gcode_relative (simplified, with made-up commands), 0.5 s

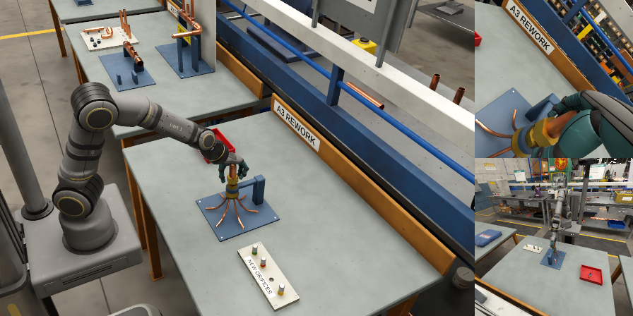R 500 7 160, -1 -1 -100, 100 -1 -1, 44, tips 12 11 105, 20 68 105, 5 67 106. Base. Camera 54 -862 1024, 37 69 -63, 89 -45 3

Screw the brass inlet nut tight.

G91 G1 X0.6 Y0.5 Z1.7 A0.1 B-0.3 C51.0 S44.1
